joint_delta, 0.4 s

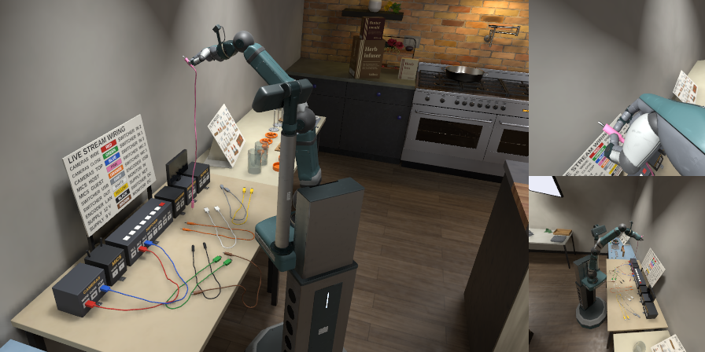R joints -44 1 48 69 84, 392 370 1633, 7 90 -43, 96 -17 -20, 1, tips 18 34 107, 19 55 109, 6 45 63. Torso joints 647. Base. Camera -1192 831 2043, 78 -40 -48, -44 -90 3

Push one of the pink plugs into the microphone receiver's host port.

R447458503478758499t502516491i504486490m500500500
